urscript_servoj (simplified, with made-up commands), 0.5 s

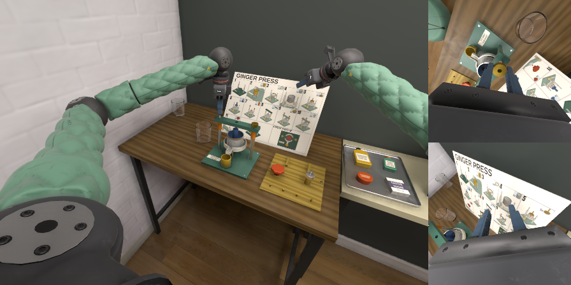R joints 84 0 -69 59 -104 51 -4, 1014 316 320, 42 68 -60, 85 -52 1, 39. L joints 68 69 -56 99 -96 104 151, 745 560 223, 0 0 -100, 82 57 0, 27. Torso joints 722. Base. Head 41 35. Camera 133 65 610, 61 53 -58, 65 -76 0
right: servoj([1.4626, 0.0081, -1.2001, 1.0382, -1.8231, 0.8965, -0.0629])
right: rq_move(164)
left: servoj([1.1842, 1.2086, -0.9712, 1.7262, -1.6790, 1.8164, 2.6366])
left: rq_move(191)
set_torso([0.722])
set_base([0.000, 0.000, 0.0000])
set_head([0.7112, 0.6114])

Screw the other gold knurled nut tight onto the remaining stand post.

left: servoj([1.1792, 1.2077, -0.9728, 1.7226, -1.6829, 1.8100, 2.6331])
left: rq_move(206)
set_base([0.000, 0.000, 0.0001])
